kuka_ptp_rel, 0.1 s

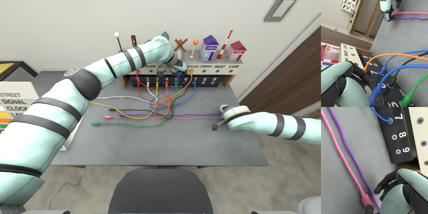R joints 48 78 -61 134 56 -104 100, 432 -325 14, 0 -42 -91, 100 0 0, 14, tips 14 21 91, 14 58 92, 5 37 62. L joints 91 21 -63 61 102 -61 -27, 624 -95 118, 36 0 -93, 1 100 0, 3, tips 15 -26 90, 16 -47 91, 6 -38 52. Torso joints 195. Base. Head 0 46. Camera 169 -1 501, 55 0 -83, 0 -100 0

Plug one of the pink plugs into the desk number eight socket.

R: PTP_REL {A1 -0.03, A2 -0.04, A3 -0.02, A4 -0.07, A5 -0.08, A6 0.06, A7 -0.03}
R: GRIP(15.6)
R: SET_index({index_x -0.1, index_y -2.6, index_z 0.7})
R: SET_middle({middle_x -0.6, middle_y 0.4, middle_z 1.4})
L: PTP_REL {A1 0.04, A2 -0.23, A3 0.19, A4 -0.71, A5 0.26, A6 -0.11, A7 -0.59}
L: GRIP(0.0)
